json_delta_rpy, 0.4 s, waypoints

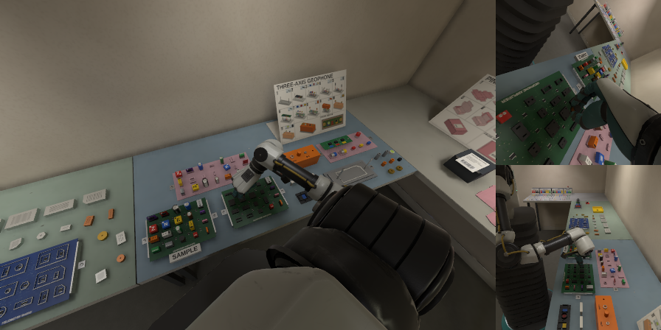R 347 -291 70, 18 3 -98, 0 100 3, 7, tips 15 35 124, 24 57 125, 6 57 125, -10 43 56, -22 42 51. Base. Head -41 52. Camera 47 -55 737, 47 -41 -78, -66 -75 0

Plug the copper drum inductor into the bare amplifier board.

{"arm": {"position": {"x": -78.9, "y": -20.4, "z": -19.0}, "rotation": {"roll": 0.3, "pitch": 0.2, "yaw": 23.9}, "grip": 0.00, "thumb": {"thumb_x": 0.8, "thumb_y": 9.9, "thumb_z": -2.9}, "index": {"index_x": -1.0, "index_y": -4.8, "index_z": -1.5}, "middle": {"middle_x": -0.3, "middle_y": -5.7, "middle_z": -2.4}, "ring": {"ring_x": -0.5, "ring_y": -0.4, "ring_z": 0.2}, "little": {"little_x": 0.5, "little_y": -0.3, "little_z": 0.4}}, "base": {"forward": -0.1, "left": 0.1, "turn_left": 0.0}}
